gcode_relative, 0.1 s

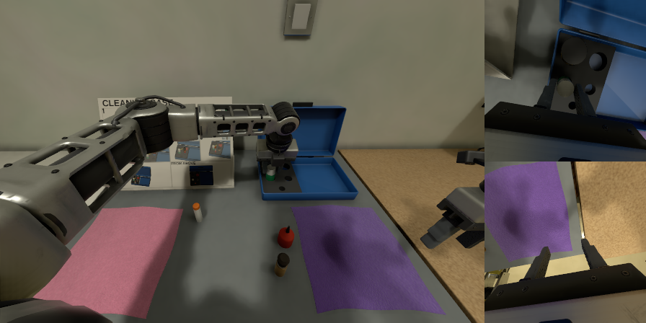R 408 -275 907, 0 0 -100, 36 -93 0, 60. L 561 91 849, 24 9 -97, 36 -93 0, 36. Base. Head 20 38. Camera 121 30 1221, 74 27 -62, 35 -94 0

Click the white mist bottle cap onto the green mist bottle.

T2 G91 G1 X0.0 Y0.1 Z1.1 A0.0 B0.0 C0.0 S42.5
